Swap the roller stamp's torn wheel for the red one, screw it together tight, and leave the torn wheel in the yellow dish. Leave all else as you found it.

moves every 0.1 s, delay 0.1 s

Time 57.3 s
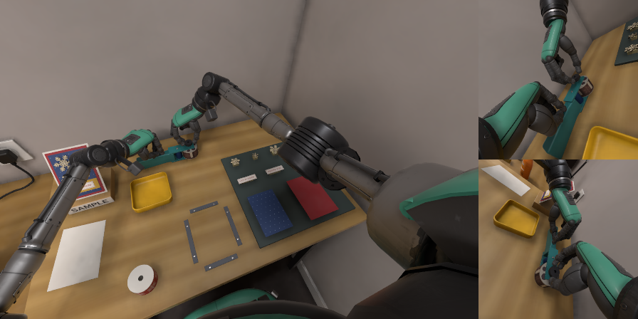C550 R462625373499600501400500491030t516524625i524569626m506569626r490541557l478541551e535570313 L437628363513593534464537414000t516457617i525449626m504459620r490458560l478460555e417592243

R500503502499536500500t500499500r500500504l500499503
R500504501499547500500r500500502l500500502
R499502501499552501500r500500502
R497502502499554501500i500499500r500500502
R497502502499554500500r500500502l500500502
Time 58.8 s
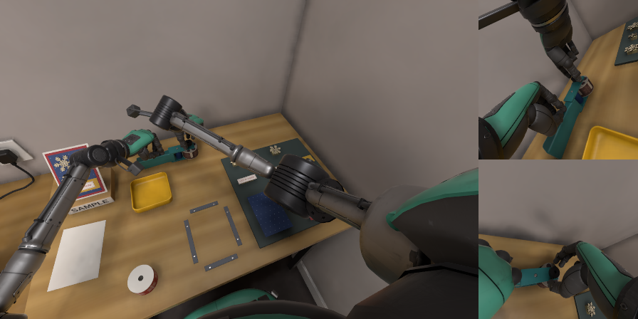C550 R462626372500600501519500598034t515522625i524571625m506572625r490540566l479539559e529582302 L437628363513593534464537414000t516457617i525448626m504459620r490458560l478460555e417592243

hold
hold
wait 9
R499504503t500505500i500496500m500496500
R499506503t500506500
Ri500495500m500496500
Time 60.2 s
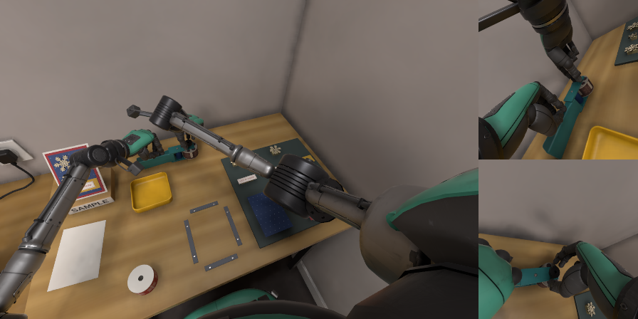C550 R462626372500600500519500598028t516525625i524568625m506569625r490540566l479539559e529582302 L437628363513593534464537414000t516457617i525448626m504459620r490458560l478460555e417592243

Rt499505500i500495500m500496500
Rt499505500i500495500m500496500
Ri500495500m500496500
Rt500500499i499500500m500496500
Rm500495500
Rt500505499i499497499m500499500
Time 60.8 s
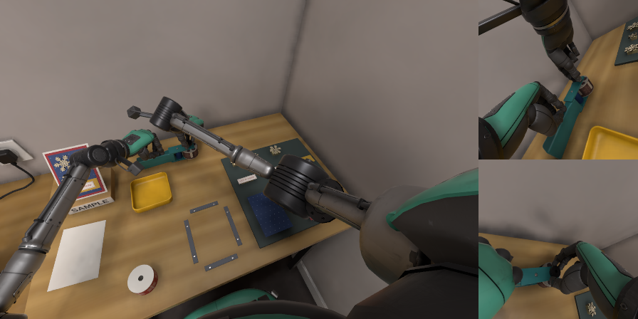C550 R462627372500600500519500598020t515529625i524565626m506564625r490540566l479539559e529582302 L437628363513593534464537414000t516457617i525448626m504459620r490458560l478460555e417592243

R499503503500497500500t501512498i499493499m500498499r500500499l500501499
R499502503500483500500t501513497i499493498m500498498r500500497l501500497
R499502503500467499500t501513497i499493498m500496498l501501497
R500502504500458499500t501514496i499492498m500495498r500500497
R500501504500455500500t501515496i499491498m500494498r500500497l501501498
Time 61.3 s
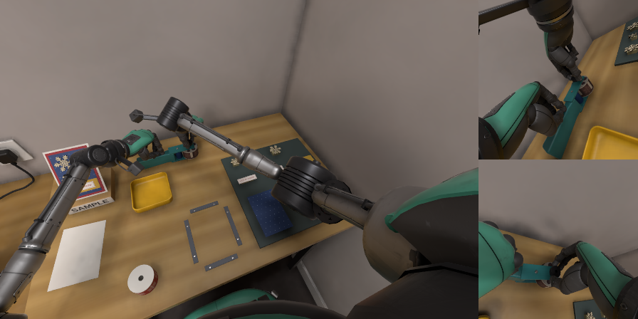C550 R462627372501600501490499599018t515531624i524564626m506563625r490540563l479539557e538584303 L437628363513593534464537414000t516457617i525448626m504459620r490458560l478460555e417592243

R499501503500455500500t502517495i499490497m500493497l500500498
R499501503500455500500r500500497l500500498
R499501504500455500500r500500497l500500498
R499501504499455501500m499493497l500501498
R499501504499455501500t502517494r499501497l500501498
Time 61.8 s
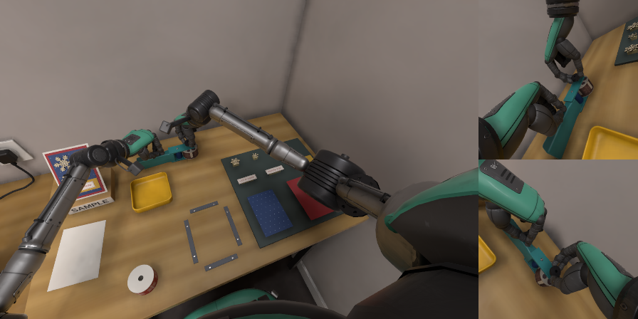C550 R462626372501600501423500564017t515531624i525563626m507563625r491540559l479540554e547581307 L437628363513593534464537414000t516457617i525448626m504459620r490458560l478460555e417592243

R499501504500455500500
R499501504500455500500
R498501504500458500500r500501499l500501499
R498500503499472501500
hold
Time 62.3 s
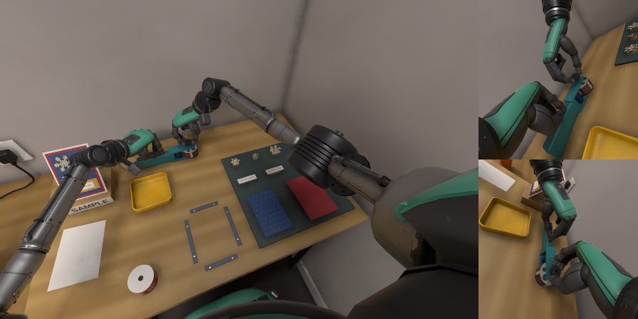C550 R462626373500600501400500495016t515532624i525564626m506563625r490541557l478541552e536569313 L437628363513593534464537414000t516457617i525448626m504459620r490458560l478460555e417592243

R499501503i497490497r500502499
hold
hold
hold
hold
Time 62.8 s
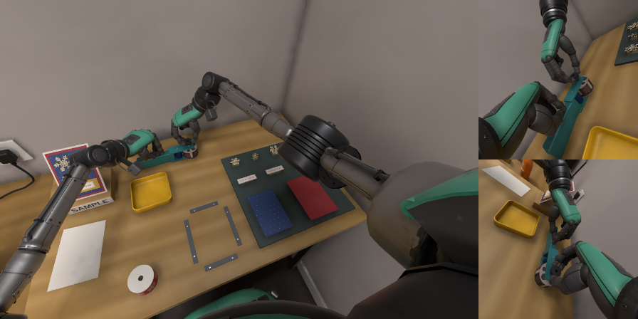C550 R462625373499600500400500490017t515532624i524564626m506563625r490543556l478542551e535569313 L437628363513593534464537414000t516457617i525448626m504459620r490458560l478460555e417592243

hold
hold
hold
hold
Rt501516495
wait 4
Rt501515496
Rt500511497i499492497m500495498
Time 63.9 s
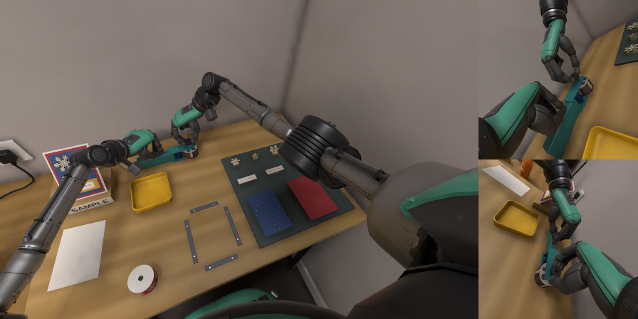C550 R462625373500600500400500490017t514532624i524564626m506563625r490543556l478542551e535569313 L437628363513593534464537414000t516457617i525448626m504459620r490458560l478460555e417592243

hold
R499502503t501512497i499492498
R499499503i499493498
R500496504500502500500 L500523498
R502495505500506500500 L500518498
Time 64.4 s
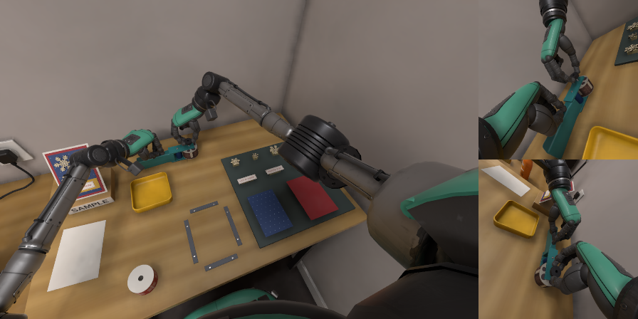C550 R462624373500600500400500490017t513531624i524563625m506563625r490543556l478542551e536569313 L437628363513593534464537414000t516457617i525448626m504459620r490458560l478460555e417592243

R504497507499511500500 L500511498
R506500509499516500500 L500499498
R508502509500519500500 L499487498i498504498
R509502508500520500500 L498475500i499502499
R509501507500520500500 L495467498t501489497i498506497m500505497
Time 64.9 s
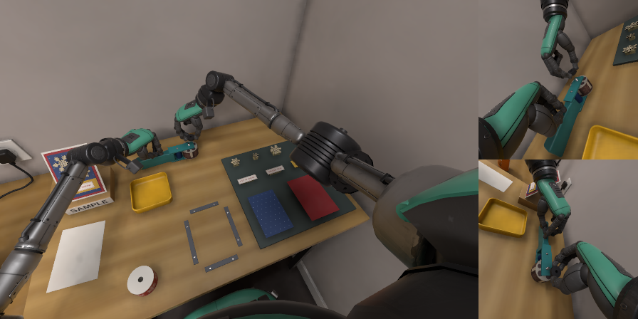C550 R466623375500600500401500515017t513531624i524563625m506563625r490543556l478542551e545574310 L438625360513594531464534413000t513460618i523452625m501448627r490458560l478460555e416591241

R509501507500520500500 L489465494t504473489i496513494m502516490
R509502507500521500500 L483469491t500511504i501497501m503499500r500501506l501501505
R509502508500521500500t503512496e513504498 L482475492t500513504
R508502508500520500500 L487484495t498511503m496496502l500501504
R509502508500520500500
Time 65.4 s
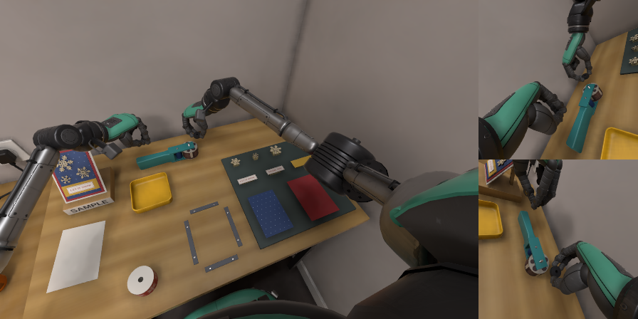C550 R470624379500600501413500549017t514531624i524563625m506563625r490543556l478542551e551576309 L431610358513594532464534413000t514464621i524450625m505449626r490459566l479461559e410588240

R509504507499519500500 Lt500503501m500500499
R508507507500518500500 L500501499t500501501m501501499
R506513505500515500500 Lt501501501
R503525502500510500500 Lt501499501
R502531501 L500500500t502492498i498506498m500505497r500500499l501500499
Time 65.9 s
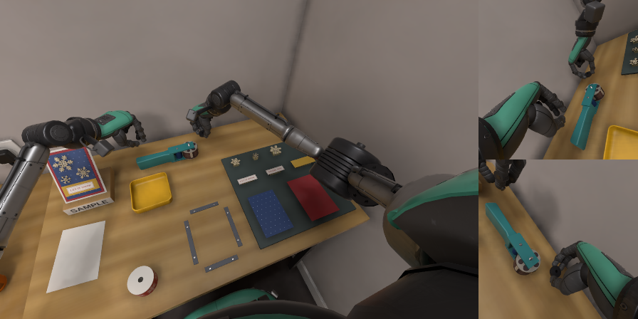C550 R474628382500600500431500573017t515531624i524563625m506563625r490543556l478542551e552579307 L430609357513594531464534413004t514468623i524449625m505449626r490459566l478461560e410588240

R500529501500501500500 Lt503476491i496513494m500512492r500500497l501500497
R500522501 Lt505464481i494519490m499519488
R500515500 Lt505470483m499514490r500500497l501500497
R500508499 Lt500508504i501496502m501494504r500500502l500500502
Lt499507504i501495502
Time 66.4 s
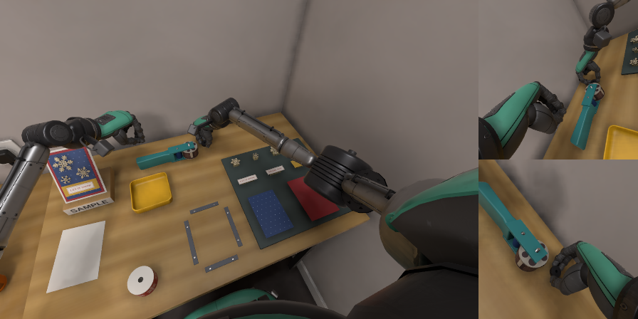C550 R474639383500600500433500574017t515531624i524563625m506563624r490543556l478542551e550581306 L430609357513594531464534413000t515457620i523453624m506456622r491460563l479461556e410588240

Rt501513497i498491498 Lt498506503m500493504
Rt502515496i498490497m500494498 Lt498501501
Rt502517496 Lm500499500
R500500500t502517495m500493497 Lt500499501
Lt501499501
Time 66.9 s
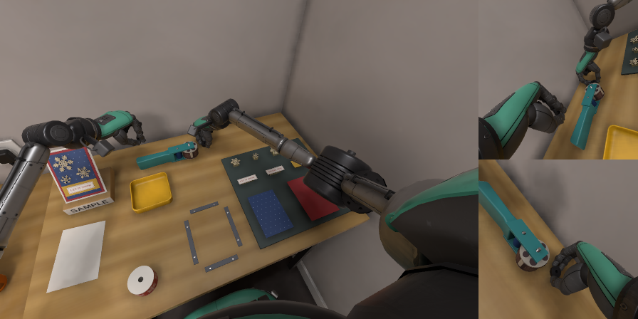C550 R474639383500600500433500574017t514531624i524563625m506563625r490543556l478542551e549581306 L430609358513594532464534413000t514462623i523451625m506449626r490459566l479461559e410588240

Ri498490497 Lt501498500i501498500
Lt501496500
Rt502516496m500494498 Lt501497500i500497500m501498500
R500501500t501508498i499495499m500497499 Lt501504501i501489501m501492500
R501502500t500499500i501500500m501500500 L500499500t501510500i501484501m500487500
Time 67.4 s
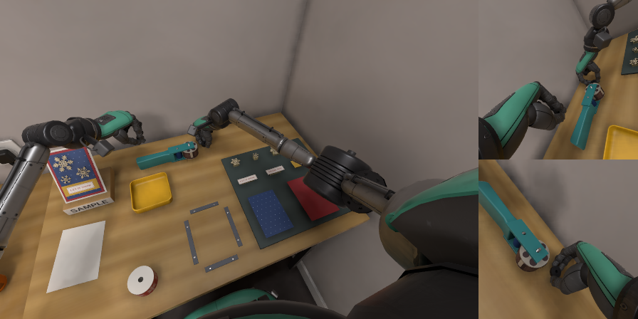C550 R474639383500600500433500574017t514531624i524563626m505563625r490543556l478542551e549581306 L430609357513594531464534413000t515461624i523450626m506447625r490459566l479461559e410588240

R501503500i500501500m500501500 L501499501499499500500t500516500i501480500m500483500
Rt500498500i500501500m500501500 L503501502499497500500t500518500i500483500m500482500
Rt500497500i499502500m499502500 L508504504497493500500i500486500m500487500
Rt500496500i500503499m500503499 L513505506494488500500
R501499499t500488500i499510499m500510500r500499502l500500502 L517504508493485500500
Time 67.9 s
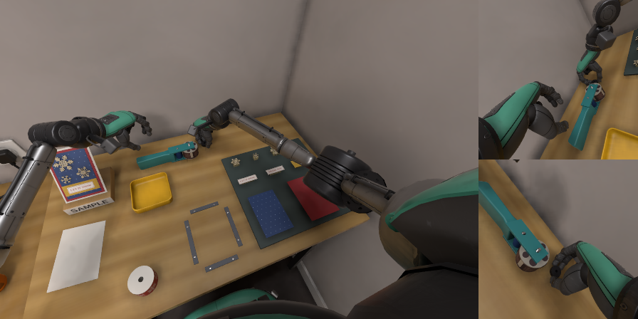C550 R474639383500600500433500574021t514530624i524566626m505566625r490543556l478542551e550581306 L433610359510595528472530409041t515481625i524425626m506424625r490459566l479461559e412589242

R501493499t501484500i499513499m501512500r500498506l501498505 L518504509493484500500
R502480500t501485500i500509500m501509501r500498504l500499503 L518505509492483500500
R502466500t501495500i500503500m501503500r500498507l501498505 L518505509492483501500
R511464499t500501500l500499504 L518504509492483501500e515493519
R526473496r500499505 L518504509493483501500e510488520
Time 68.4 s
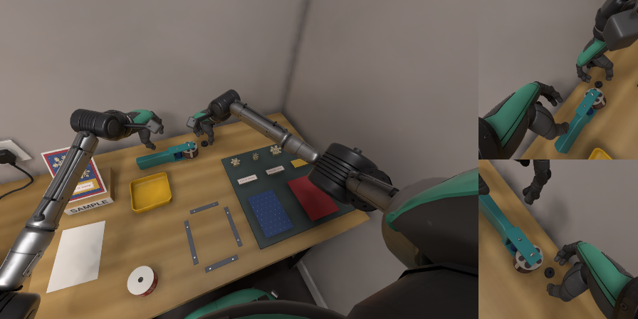C550 R476628382500600501433500574046t515515624i524577625m507576625r490540564l479539557e554580307 L442613363504598517500517401043t515482625i524424626m506424625r490459566l479461559e422589250

R542486494 L517505509493483500500e509486522
R552494494l500500501 L518505509492483500500e515487523
R550499494 L517505509492483500500
R538500496t500501500 L517504509493484500500
R522500497 L515504507494487500500
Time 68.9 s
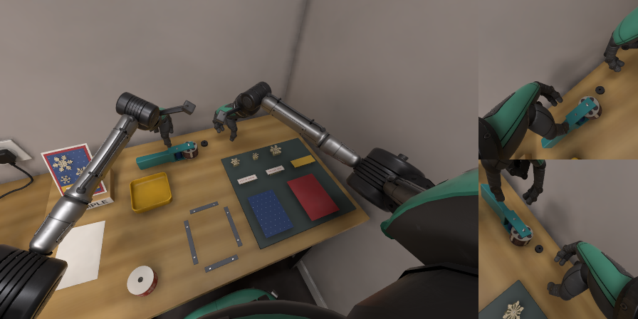C550 R497624379500600500433500574044t515517624i524577625m507576625r490540566l478539559e573580302 L450615367501600504529504404043t515482625i524424626m506424625r490459566l479461559e430582261

L510502505495490501500e514487514
L505501502497494501500e506491509
hold
hold
hold
hold
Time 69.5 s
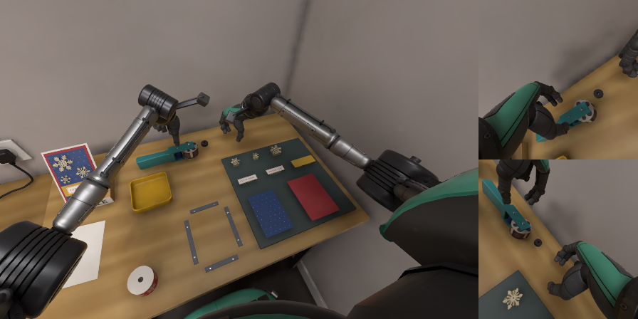C550 R500625379500600500433500574044t515517624i524577625m507576625r490540566l478539559e575580302 L453616368500600500538500407043t515482625i524424626m506424625r490459566l479461559e434578265

hold
L500500500
R501499499
R501498497
R501497497
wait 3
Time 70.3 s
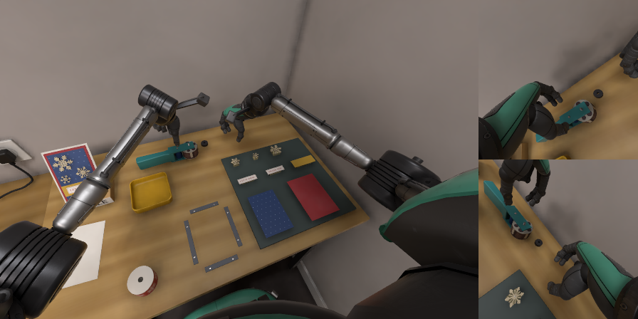C550 R500624378500600500433500574044t515518624i524577625m507576625r490540566l478539559e576580302 L453616368500600500538500407043t515482625i524424626m506424625r490459566l479461559e434578265

Rt500496500i500504500m500504500 L500505500
Rt500490500i500509500m500510500 L499511500
R500500500t500487500i500512500m500513500 L499520499
L499524499
L499523499e499501498
L499519500e496498500
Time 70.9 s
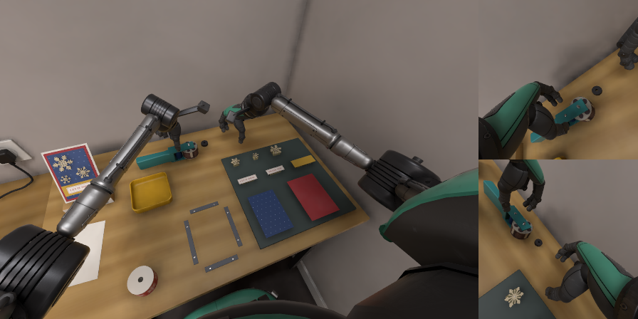C550 R500624378500600500433500574068t515505624i524589625m507589625r490540566l478539559e576580302 L453624368500600500538500407043t515482625i524424626m506424625r490459566l479461559e435580264

L499513500e496497501
L500509499
hold
hold
hold
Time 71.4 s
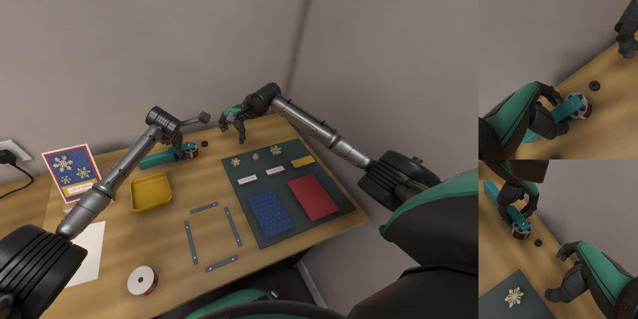C550 R500624378500600500433500574070t515504624i524589625m507590625r490540566l478539559e576580302 L453629368500600500538500407043t515482625i524424626m506424625r490459566l479461559e434580264

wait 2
Lt500493500i500507500m500505500
hold
Li500507500m500505500
Lt500495500i500507500m500505500
Lt500495500i500507500m500505500
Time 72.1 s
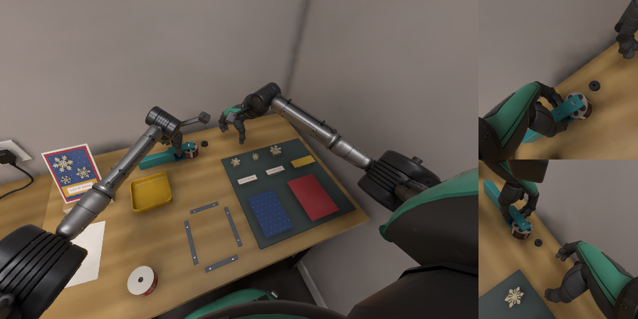C550 R500624378500600500433500574070t515504624i524589625m507590625r490540566l478539559e576580302 L453629368500600500538500407030t515475625i524432626m506430625r490459566l479461559e434580264

Lt500498500i499505500m500505500
L500500500t500500499i499502499m500505500
Lt500494498i499505498m500501499
Lt501488497i499507498m500502499r500500498l500500499
Lt501483496i499509498m500503498r500500497l500500497
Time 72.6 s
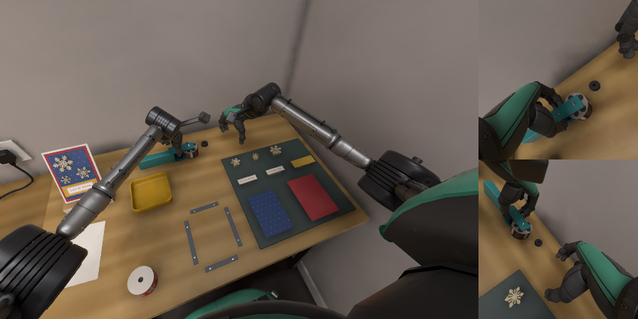C550 R500624378500600500433500574070t515504624i524589625m507590625r490540566l478539559e576580302 L453630368500600500538500407022t515473624i524437625m506434625r490459565l479461559e434580264

L500498500m500504498l501500497
L500496500t501490498i499507498r500500497
L500490500m500503499r499500497l501499498
L500483500i499507498l500500498
R497499499 L496476500500501500500t502490497i499507498m500503499r500500497l500500498
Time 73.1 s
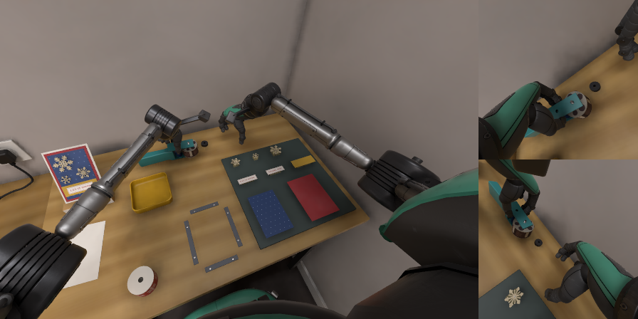C550 R500624378500600500433500574070t515504624i524589625m507590625r490540566l478539559e576580302 L453626368500600500538500407017t514469624i524438625m506436624r490460561l479460555e433579264

R492498498500501500500 L489470499500503500500i499508498m500503499l500500498
R480496496500503500500 L477470497500507500500r500499497l500499498
R466493493500504500500 L465474495500512500500t500496499m500502500l500499498
R454491491500505500500 L456479494500515499500t500497500
R448490490500506500500 L451480494500516499500r500499498l500499499
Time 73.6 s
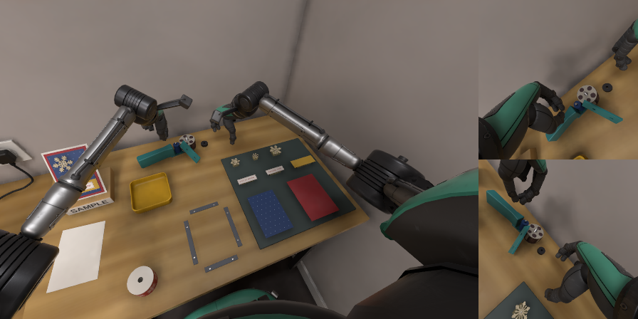C550 R488622376500600500437500577070t515504624i524589625m507590625r490540566l478539559e567581304 L440613367500600500524500403002t516459621i523446623m506440623r490459558l479460552e422577261

R448490490500506500500 L453481494500516500500t499506503i501499502m500500502r500501509l500501507
R466493493 L469487496500510500500t499505503m500501502r500501509
R487497497501502500500 Lt499503503i501500502
Lt500498501i500503500m500504500
Lt500496500i500505500m500504500
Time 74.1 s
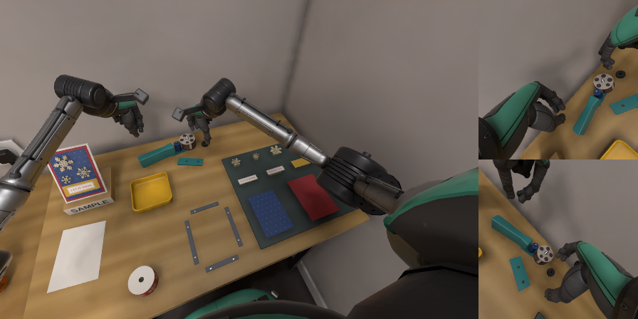C550 R473619374500600500441500581070t515504624i524589625m507590625r490540566l478539559e556582305 L427608365500600500509500400004t515463624i524445625m506442625r490460566l478461559e414575259

L501500500t500495500m500504500
Lt500495500m500504500
Lm500504500
R497500501 L497498499500501500500t500499500m500500501
R493501504 L492496499500503500500t501494498i499504499m500501499r500500499
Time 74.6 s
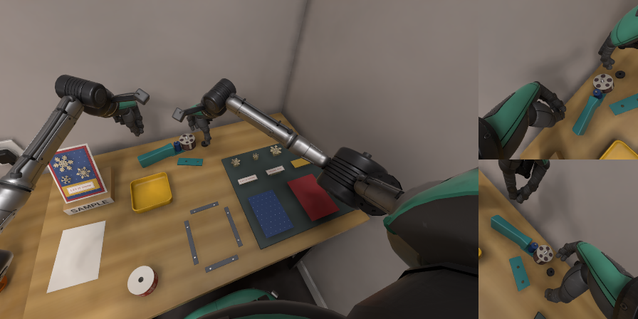C550 R473620374500600500441500581070t515504624i524589625m507590625r490540566l478539559e556582305 L427608365500600500509500400000t515458625i524448626m506447625r490460566l478461559e414575259

R484503508 L484493498500506500500t501489496i498506498m500504498r500500497l501500497
R475505511 L477491497500508500500t501487495i498507497m499505497
R472508512 L476490496500507500500t501496499i499503499m500501500r500500497
R474510512 L482492497500505499500t501497499r500500497l500500498
R481513510 L491496498500503499500r500500497l500499498
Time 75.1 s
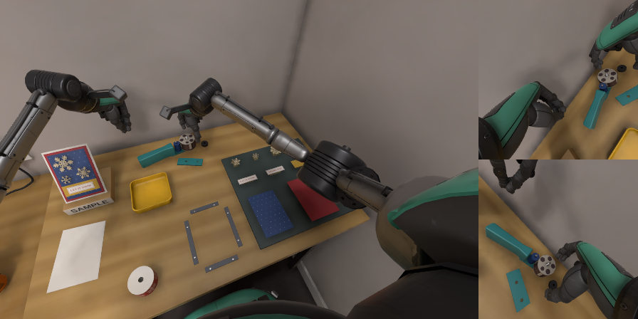C550 R463623379500600500441500581070t515504624i524589625m507590625r490540566l478539559e544578307 L417604364500600500498500400000t515457624i524449626m506447625r490460562l479461556e410573257

R488517506 L497498500r500499498
R494519503 L500499500
R497519501
R499515500
R500510499
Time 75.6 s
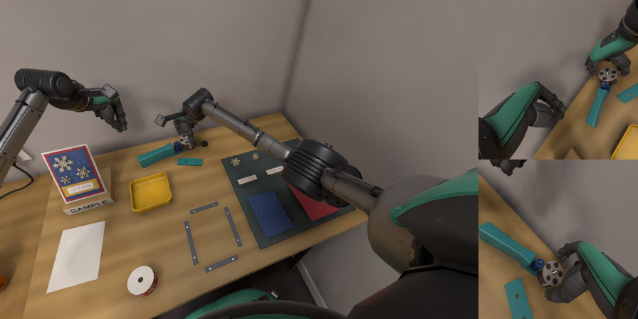C550 R459632381500600500441500581070t515504624i524589625m507590625r490540566l478539559e537578306 L416604364501600500497500400000t515457624i524449626m506447625r490459560l479460554e409572257

R501505500
hold
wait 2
Rt500506500i500495500m500496500
Rt500507500i500494500m500495500
Rt500507500i500494500m500495500
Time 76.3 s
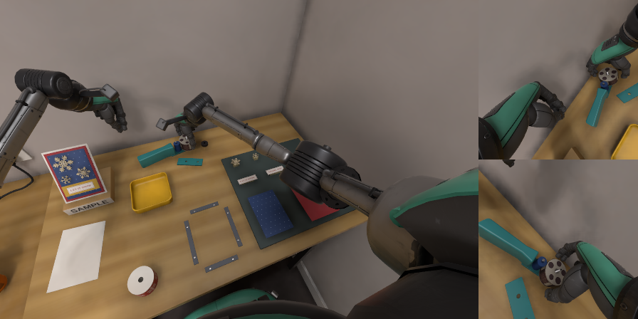C550 R459633381500600501441500581066t515507624i524587625m507588625r490540566l478539559e537578306 L416604364501600500497500400000t515457624i524449626m506447625r490459560l479460554e409572257

Rt500506500i500494500m500495500
Ri500494500m500495500
Rt500504500m500495500
Rt500504500i500495500m500495500
Rt500499500i500500501m500495500
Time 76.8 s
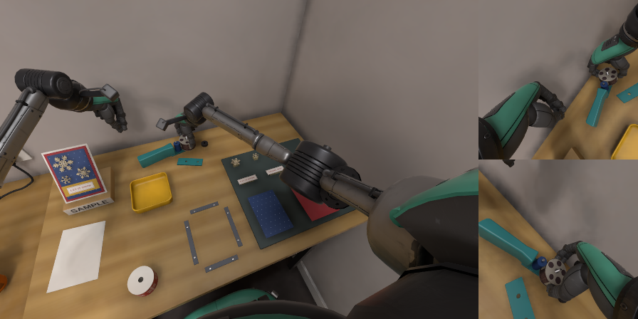C550 R459633381500600501441500581051t515514624i524579625m507580625r490540566l478539559e537578306 L416604364501600500497500400000t515457624i524449626m506447625r490459560l479460554e409572257

Ri500501500m500495500
Rt500501500i500499500m499500500
Rt500509500i500496500m500499500r500500499l501500499
Rt501515498i499493499m500497499r500500497l501500497
Rt501516498i499493499m500494499
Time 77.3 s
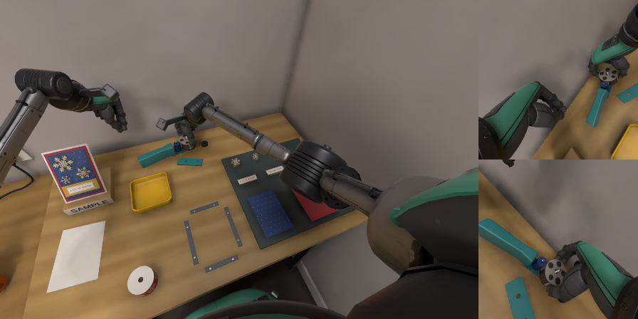C550 R459633381500600501441500581048t515515624i524578626m506578625r490540566l479539559e537578306 L416604364501600500497500400000t515457624i524449626m506447625r490459560l479460554e409572257

R500497500t501514498r500500497
R500494500t501514498i499491499m500492498r500500497l501500498
R500490500l501501498
R500488499r500500497l500501498
R500486499r500500497l500500498
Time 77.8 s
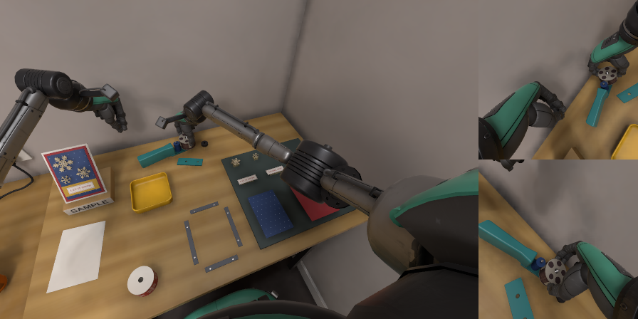C550 R459631381500600501441499581046t515516624i524577625m506577625r490540561l479540555e538578306 L416604364501600500497500400000t515457624i524449626m506447625r490459560l479460554e409572257

R500487500
R500489500r500501497l500501498
R500493500
hold
Rt500515498r499501499l500501499
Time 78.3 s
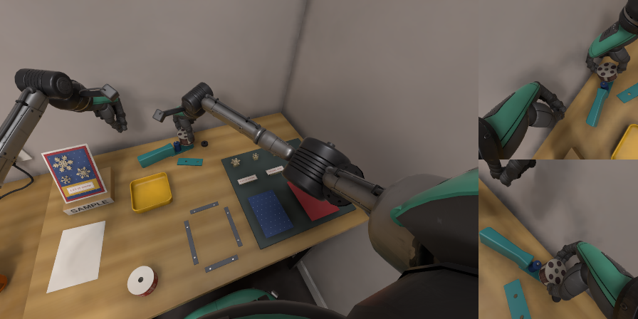C550 R459626381500600501441500581046t515516624i524577625m506577625r491541557l479541552e539577307 L416604364501600500497500400000t515457624i524449626m506447625r490459560l479460554e409572257

hold
hold
R500494500r500502499l500500499
R500487499
R501478498
